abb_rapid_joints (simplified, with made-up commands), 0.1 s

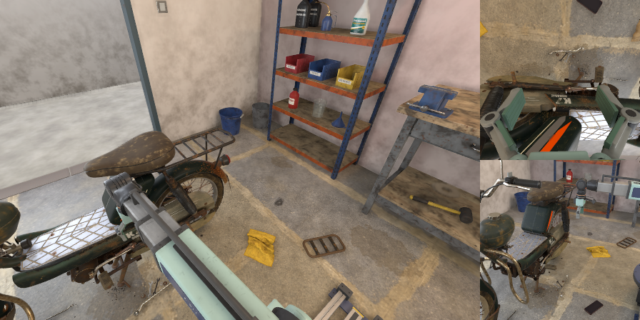R joints -5 93 75 75 0 -93 5, 658 51 654, 0 0 -100, 0 100 0, 96. Torso joints 360. Base. Head -42 36. Camera 20 111 1365, 60 -54 -59, -67 -75 0
MoveAbsJ [-4.8,93.0,75.3,75.3,0.0,-93.0,4.8], v10, fine, tool0;
g_MoveTo 96.0;
Set_torso [359.6];
Set_base [0.0,0.0,0.0];
Set_head [-41.8,36.4];

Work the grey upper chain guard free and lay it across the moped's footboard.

Set_base [-4.5,-60.6,0.4];
